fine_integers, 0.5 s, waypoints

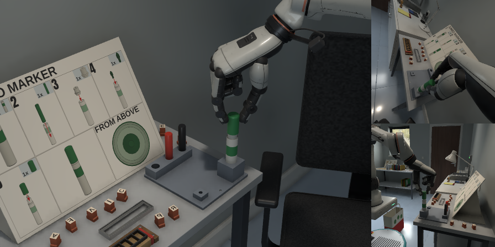R 570 -111 167, 4 5 -100, 65 76 6, 8, tips 21 46 176, 22 86 178, 10 64 89, -15 61 80, -31 59 72. Camera -64 743 812, 57 -63 -53, -74 -67 -1
56980,-11132,16700,10808,29314,915,754,2142,4621,17643,2195,8606,17827,971,6404,8863,-1453,6081,7962,-3105,5913,7219

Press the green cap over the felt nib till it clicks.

56928,-11093,16181,10766,29246,882,0,2433,7151,16766,2601,6195,16948,965,6404,8850,-1487,6128,7931,-3042,5908,7219
